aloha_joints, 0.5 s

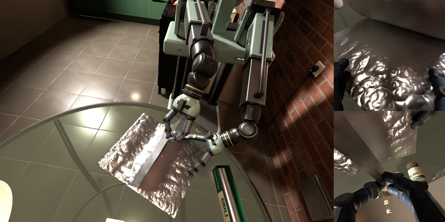R joints -6 90 89 -21 -56 -41, 702 -180 173, 59 -24 -77, 54 83 16, 0, tips 0 -15 144, 12 -4 145, -12 3 145. L joints -8 71 184 62 -60 -10, 670 -102 22, 23 -80 -55, -97 -22 -8, 126, tips 0 75 145, 12 -74 147, -12 -75 147. Torso joints 568. Camera 975 -194 625, -65 -3 -76, -14 99 8
[-0.135, 1.232, 0.184, 1.078, -1.052, -0.174, 1.00, 0.000, 0.075, 0.145, 0.012, -0.074, 0.147, -0.012, -0.075, 0.147, -0.099, 1.577, 0.089, -0.374, -0.974, -0.722, 0.00, 0.000, -0.015, 0.144, 0.012, -0.004, 0.145, -0.012, 0.003, 0.145, 0.568]

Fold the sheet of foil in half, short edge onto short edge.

[-0.128, 1.213, 0.190, 1.099, -1.058, -0.199, 1.00, 0.000, 0.074, 0.146, 0.012, -0.074, 0.147, -0.012, -0.074, 0.146, -0.157, 1.560, 0.107, -0.438, -0.995, -0.655, 0.00, 0.000, -0.014, 0.144, 0.012, -0.004, 0.145, -0.012, 0.003, 0.145, 0.568]
